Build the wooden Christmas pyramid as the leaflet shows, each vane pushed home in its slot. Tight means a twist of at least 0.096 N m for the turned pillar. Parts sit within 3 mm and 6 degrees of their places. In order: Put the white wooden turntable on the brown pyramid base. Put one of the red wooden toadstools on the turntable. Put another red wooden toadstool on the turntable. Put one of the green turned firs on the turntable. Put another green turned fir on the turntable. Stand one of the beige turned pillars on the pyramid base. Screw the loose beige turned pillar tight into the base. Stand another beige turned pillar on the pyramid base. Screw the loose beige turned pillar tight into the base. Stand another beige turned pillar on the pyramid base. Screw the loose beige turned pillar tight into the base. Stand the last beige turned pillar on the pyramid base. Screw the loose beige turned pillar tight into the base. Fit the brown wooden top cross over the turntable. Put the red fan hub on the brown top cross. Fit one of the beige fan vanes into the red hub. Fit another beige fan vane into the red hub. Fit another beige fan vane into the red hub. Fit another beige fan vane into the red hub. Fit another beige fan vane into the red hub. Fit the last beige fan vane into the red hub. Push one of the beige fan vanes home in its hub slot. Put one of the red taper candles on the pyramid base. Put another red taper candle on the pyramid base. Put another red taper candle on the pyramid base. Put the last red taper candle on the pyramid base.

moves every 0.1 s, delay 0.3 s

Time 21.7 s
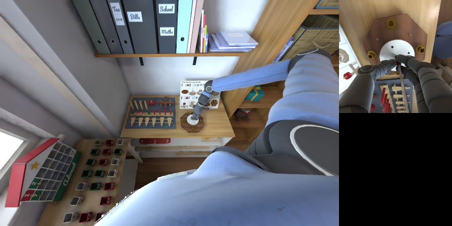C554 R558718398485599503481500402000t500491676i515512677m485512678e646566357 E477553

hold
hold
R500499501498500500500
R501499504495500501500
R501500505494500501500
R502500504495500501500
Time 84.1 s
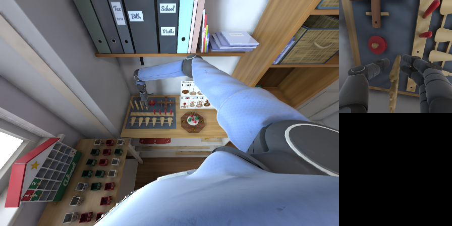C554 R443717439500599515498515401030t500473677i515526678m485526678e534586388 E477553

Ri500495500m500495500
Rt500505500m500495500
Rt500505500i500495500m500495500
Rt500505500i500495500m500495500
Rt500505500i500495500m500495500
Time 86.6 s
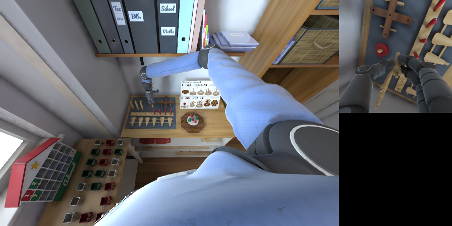C554 R461705434497597524528523407005t500487676i515513678m485515678e555575391 E477553

R564499486497471492500
R565499487496470493500
R566499488495470493500e549482488
R565498489494470494500e547482486
R564498489493470494500
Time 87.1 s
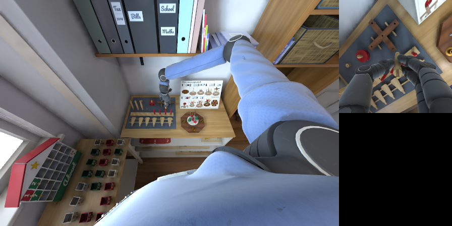C554 R495704427499597523574516435004t500487676i515513678m485515678e583565389 E477553

R565499488493470495500
R564499488493470496500e552501476
R564499488493470496500e551503474
R564500486494471496500e544501475
R559500486495473497500e541505474
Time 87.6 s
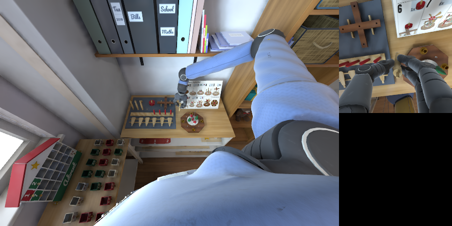C554 R529705421499599512599503483004t500487676i515513678m485515678e610557381 E477553

R553501486495476498500
R546502488496480498500
R538502490497483499500
R528505492498487500500
R520506494498492500500
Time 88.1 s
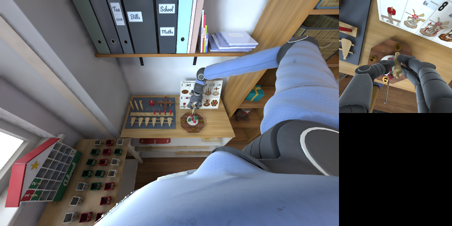C554 R559706414500600502595500531004t500487676i515513678m485515678e634558367 E477553

R510507497
R503507499
R499505499
hold
R500498498
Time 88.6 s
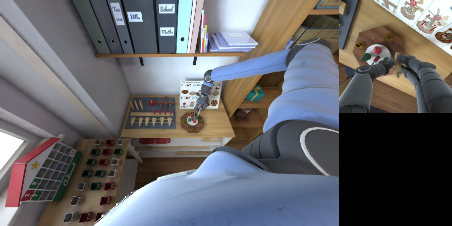C554 R571710412500600499589501546004t500487676i515513678m485515678e641558361 E477553

hold
R500498499501499500500
R499498499
R499498499500500500500
hold
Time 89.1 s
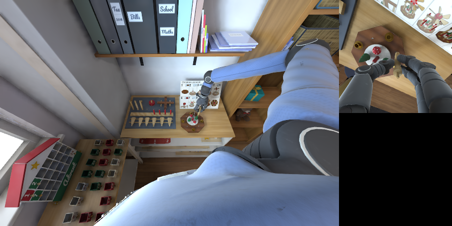C554 R571711411500600499589501546004t500487676i515513678m485515678e641559361 E477553

hold
hold
R499499498t500507497m500490496
R496500498
R494500497
R495500498
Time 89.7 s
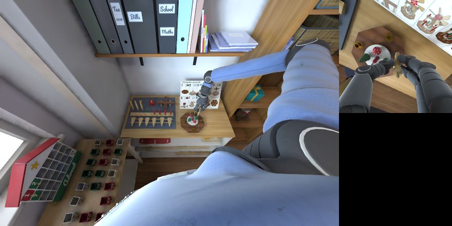C554 R571711412500600499588501547004t500487676i515513678m485515678e641559361 E477553

hold
R499500499
R499500499
R499501498
R499501498
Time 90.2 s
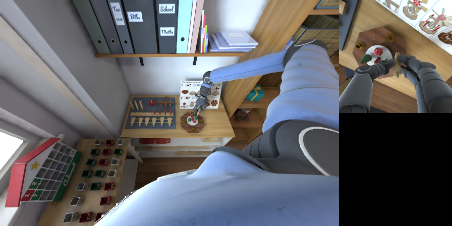C554 R570712411500600499588500547004t500487676i515513678m485514678e640559362 E477553

R500502499
R500501499
R500501499
R500500499
R500500499
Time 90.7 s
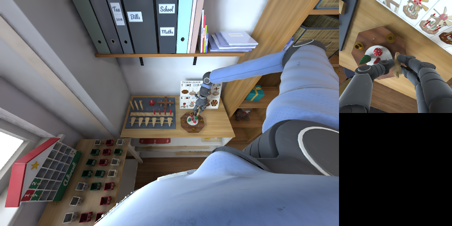C554 R570713411500600499588500547004t500487676i515513678m485514678e640560363 E477553

R500500499
hold
R499499498
hold
R499498499t500506498
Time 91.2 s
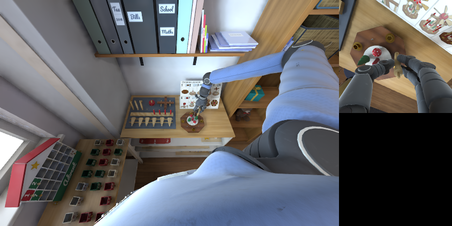C554 R570714411500600499588500547004t500487676i515513678m485514678e639560363 E477553

Rt500507498i500494498
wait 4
R498499499500520500500
R498499500500541500500
R498499501501551500500
R499499501501552500500e500509499
R499498502500552500500
R499499502500552500500
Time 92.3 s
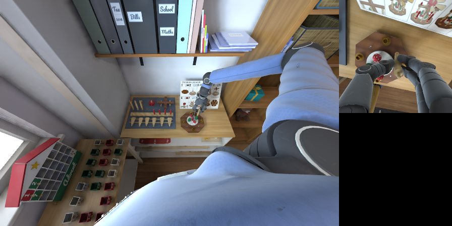C554 R570714412499600499599501511004t500488676i515513678m485515678e640562362 E477553

R500499501500552500500
R501499501501551500500i500493497m500489495e501508498
R501499500501551499500
R501499500500552500500
R501499500500552500500e502508497
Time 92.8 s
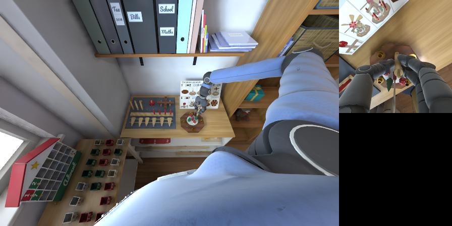C554 R570714414499600500568500427004t500488676i515513678m485515678e642566360 E477553

R502499499500551500500
R502499498501551500500e501506498
R502499498501552500500
R502499498500551500500
R501499497500550500500
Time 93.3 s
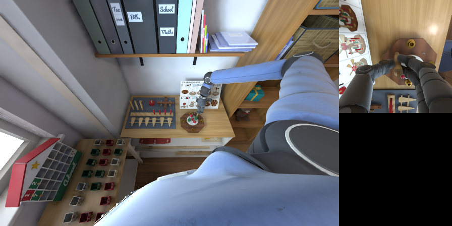C554 R571714414500600500482500402004t500488676i515513677m485514678e643569358 E477553

R501499497500549500500e501506498
R501499497500549500500
R501499496500549500500
R500499496500549499500e501505498
R500499496500549499500e500505499
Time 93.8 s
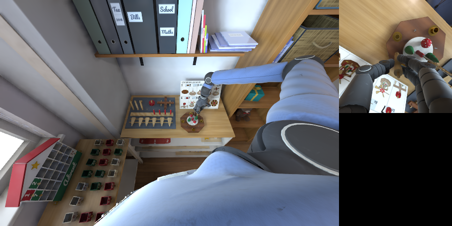C554 R572714413500600500411500454004t500487676i515513677m485514678e645572356 E477553

R499499496500549500500e500505499
R499499496500549500500e501505498
R498499496500549500500e501505498
R498499496501549500500e500508498
R498499496501549499500e500508498
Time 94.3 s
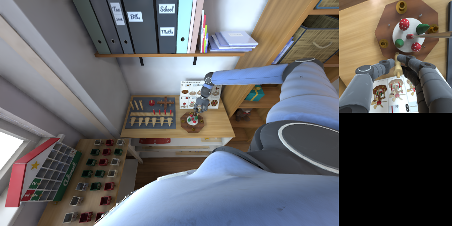C554 R573714412500600500409500540004t500487676i515513677m485514678e646574355 E477553

R497499497500549500500e498507500
R497499497500549500500
R497499497500549500500
R496499498500549500500
R497499498500540500500t500504499i500497499m500494498e498504501
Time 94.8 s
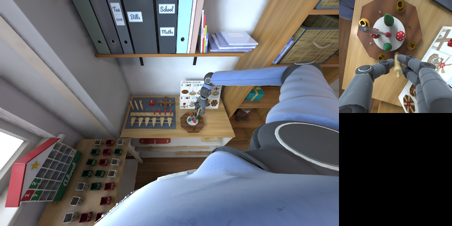C554 R571714411500600500474500597004t500487676i515513677m485514678e647576354 E477553

R498499498500521500500t500501500i500499500m500499500
Rt500498500i500501500m500501500
Rt500497500i500502500m500502500
Rt500496500i500504500m500503500
Rt500496500m500503500
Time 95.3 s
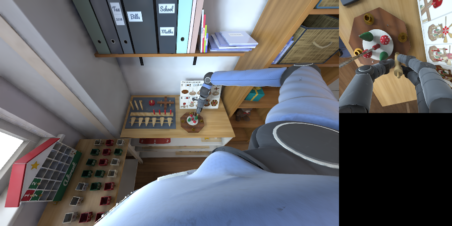C554 R570714411500600499537501593005t500487677i515514678m485516678e646578353 E477553

Ri500503500
Ri500502500
R500498499500491500500t500496500i500504500m500504499
R501498500500473501500i500505500
R501498502501459501500i500503500m500502500
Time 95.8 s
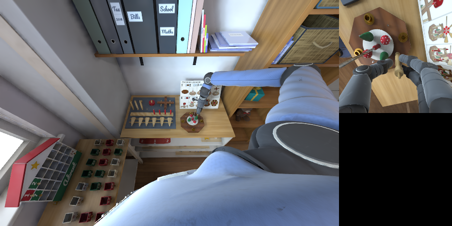C554 R570714411500600499537501593014t500482677i515518678m485519678e646578353 E477553

R501498501501452501500i500500501m500499501
R501498500500451500500t500499500i500499500e497495504
R501498499500450500500
R500498500500450500500i500499500
R501499499500450500500
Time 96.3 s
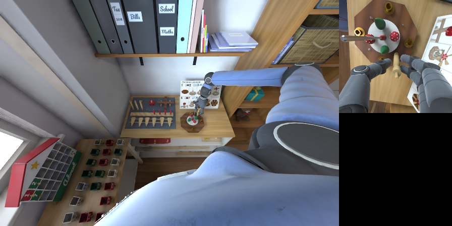C554 R571714412499600500477500597021t500479677i515522678m485522678e647577353 E477553

R500498500500451500500e496495505
R500498500500451500500
R499498500500450500500
R500498500500450500500
R500498500500450500500e495496505
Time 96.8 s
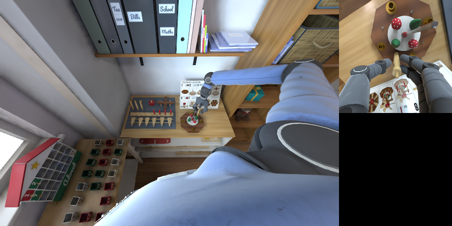C554 R572714412500600499409500542021t500478677i515521678m485521678e646575355 E477553

R500498500500450500500
R499498500500450500500
R499499499500451500500e496495505
R498498500500451500500
R498497500500450500500
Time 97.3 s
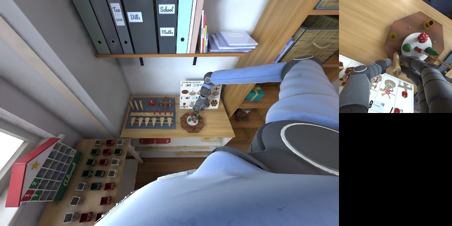C554 R572715413500600499412500453020t500478677i515521678m485521678e644572357 E477553

R498498499500450500500
R499499498500450500500e496495504
R499498498500451500500
R497497499500451500500
R498499498500450500500
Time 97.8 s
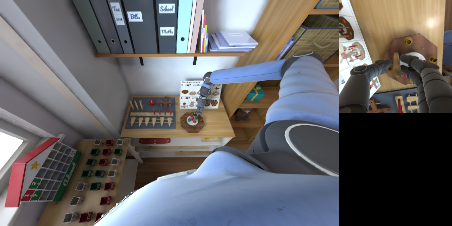C554 R571714413501600500483500402020t500478677i515521678m485521678e643569358 E477553

R498498498500450500500e496496504
R499498498500450500500
R498498498500450500500
R499498498500451500500t500504500i500496500m500496500e496494504
R500498498500451500500t500505500i500495500m500494500
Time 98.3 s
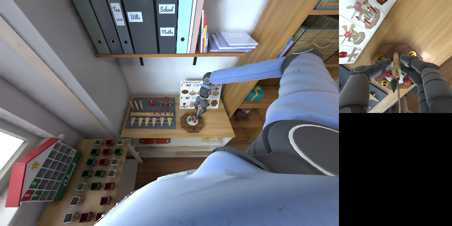C554 R570714413501600501567500426020t500478677i515521678m485521678e642567360 E477553

R500498498500450501500t500505500i500495500
R500498498500461501500t500505500i500495500m500494500
R500498498500481500500t500505500i500495500m500494500
Rt500501500i500495500m500498500
Rt500500499i500498499m500500499
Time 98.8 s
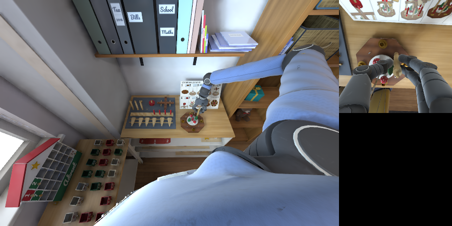C554 R570715412499600501600501506011t500483677i515516678m485516678e641563361 E477553

R500499499500500500500t500505498i500497499m500495498
Rt500509497i500496498m500493497
Rt500509497
R499498499500511500500i500496498e499500501
R499498499500530500500
R500498500500545499500i500496498
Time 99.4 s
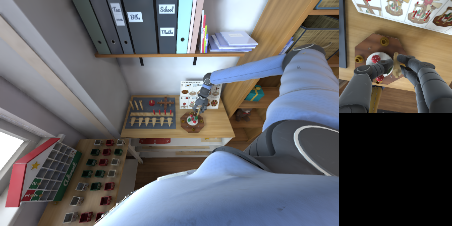C554 R570715412499600501599501516006t500484677i515512678m485513678e641563361 E477553

R500498500500550499500t500508497i500495498m500493498e499507500
R500498500501550500500t500509496i500494497m500492497
R500498500501550500500t500510496
R501498500500550500500
R501498500500550500500i500494498m500492497e499506500
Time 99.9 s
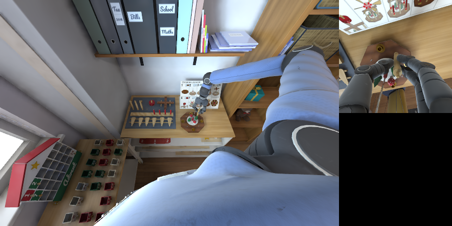C554 R570714412500600500592500461005t500485677i515512678m485513678e641564361 E477553

R500498499500550499500
R500498499501550499500
R501498499501550500500
R501498498500550500500e501507498
R501498498500550500500
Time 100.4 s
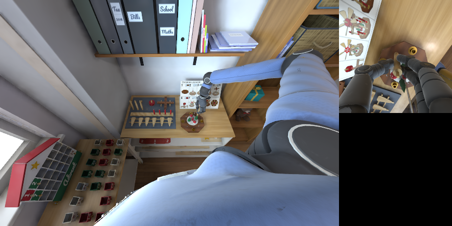C554 R571714413501600500525500403004t500486676i515512678m485512678e642567359 E477553

R500498498500550499500
R500498498500550499500e500505499
R500498498501550500500
R500498497501550500500
R500498497500550500500e502505497
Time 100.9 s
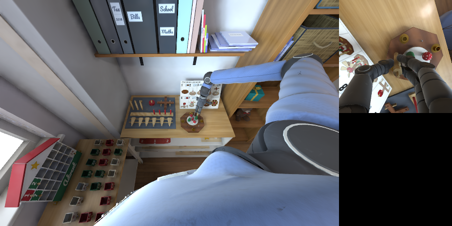C554 R572714413501600499439500421004t500486676i515512678m485512678e644571358 E477553

R500499497500550500500
R499498497500550500500
R499498497500550500500
R499498497500550500500e501505498
R499498497500550499500
